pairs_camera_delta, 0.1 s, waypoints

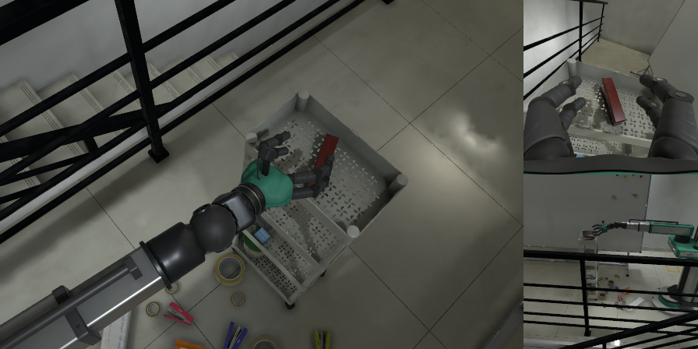R 80 -35 865, 64 -48 60, 77 46 -45, 83, tips 19 -49 147, 18 49 147, -18 49 146, -18 -49 146. Camera 1631, 10 -42 -90

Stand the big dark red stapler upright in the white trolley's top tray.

position x=-12 y=+8 z=-10 rotation rx=+0.6 ry=+0.8 rz=-0.1 grip=+5 thumb thumb_x=+0 thumb_y=-3 thumb_z=+0 index index_x=+0 index_y=+3 index_z=+0 middle middle_x=+0 middle_y=+5 middle_z=+0 ring ring_x=+0 ring_y=-5 ring_z=+0
